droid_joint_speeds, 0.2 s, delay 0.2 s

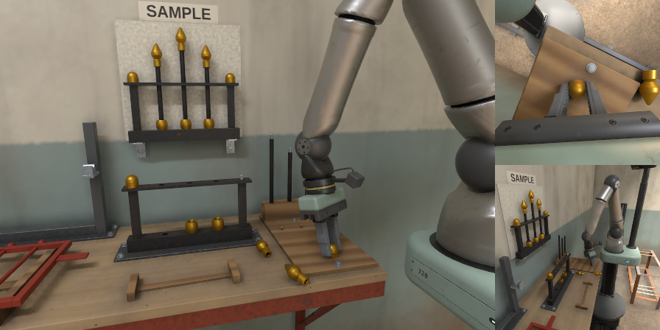R joints 23 20 -16 142 20 33 2, 258 -146 17, -12 21 -97, 86 51 0, 27. Torso joints 479. Base. Camera 550 364 312, -21 -96 -19, -98 21 -1

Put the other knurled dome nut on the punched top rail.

[-0.04, -0.09, -0.05, 0.00, -0.07, 0.09, 0.07, 1.00, 0.000, 0.000, 0.000, 0.00]
